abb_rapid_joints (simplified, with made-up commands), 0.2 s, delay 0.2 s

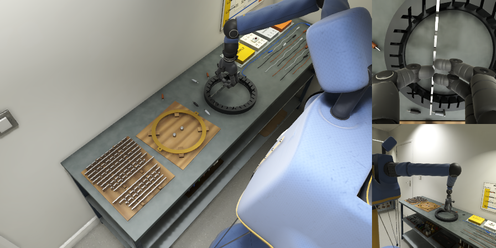R joints 100 65 -124 107 -66 -5 -48, 652 -512 63, 0 -3 -100, -100 4 0, 0, tips 0 -11 159, 15 9 160, -15 9 160. Torso joints 776. Camera 45 555 1233, 40 -47 -79, -76 -65 0
MoveAbsJ [99.8,64.6,-123.6,106.7,-66.1,-4.6,-47.7], v10, fine, tool0;
g_MoveTo 0.0;
Set_thumb [0.0,-10.7,158.8];
Set_index [15.2,8.7,160.0];
Set_middle [-15.2,8.7,160.0];
Set_torso [775.6];

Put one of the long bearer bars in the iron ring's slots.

MoveAbsJ [99.1,64.6,-123.5,106.4,-65.1,-4.9,-47.5], v30, fine, tool0;
Set_thumb [0.0,-4.1,154.3];
Set_index [15.2,2.9,156.7];
Set_middle [-15.2,2.8,156.8];
